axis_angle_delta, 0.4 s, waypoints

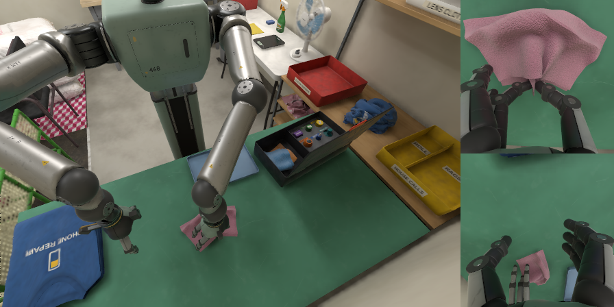R 539 -274 128, -1 0 -100, -100 0 1, 88, tips 0 -54 145, 23 51 147, 0 52 147, -23 52 147. L 610 -18 42, 0 -1 -100, -3 100 -1, 1, tips 0 5 143, 23 -78 145, 0 -13 145, -23 -78 145. Base. Camera 828 -50 820, -55 21 -81, 36 93 0

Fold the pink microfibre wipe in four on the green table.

right position: 0.0 0.0 0.0; rotation: 0.10 0.98 0.18 0.1; thumb: 0.0 0.0 0.0; index: 0.0 0.0 0.0; middle: 0.0 0.0 0.0; ring: 0.0 0.0 0.0
left position: 0.0 0.0 0.0; gripper: 3.1; thumb: 0.0 2.9 0.8; index: 0.0 0.2 0.1; middle: 0.0 -2.4 0.6; ring: 0.0 0.2 0.1
base: 0.0 0.0 0.0
